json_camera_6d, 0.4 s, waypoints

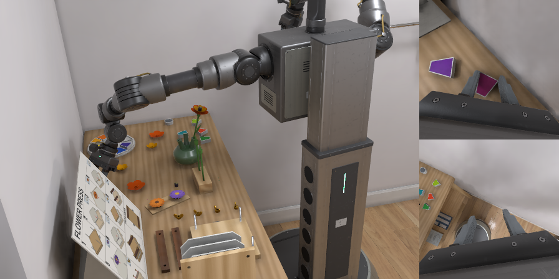R 326 -443 2043, -16 67 72, 65 -48 59, 59. L -423 166 1735, -37 93 -1, -73 -28 62, 42. Base. Camera 962, -6 -88 -47
{"right": {"position": [0.326, -0.443, 2.043], "rotation": [-0.742, -0.565, 0.360, 0.650, -0.477, 0.592], "gripper": 0.059}, "left": {"position": [-0.423, 0.166, 1.735], "rotation": [-0.577, -0.239, -0.781, -0.730, -0.280, 0.624], "gripper": 0.042}, "base": [0.000, 0.000, 0.000]}

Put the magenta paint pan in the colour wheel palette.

{"right": {"position": [0.326, -0.443, 2.043], "rotation": [-0.742, -0.565, 0.360, 0.650, -0.478, 0.590], "gripper": 0.059}, "left": {"position": [-0.428, 0.115, 1.718], "rotation": [-0.664, -0.291, -0.689, -0.599, -0.345, 0.723], "gripper": 0.033}, "base": [0.000, 0.000, 0.000]}
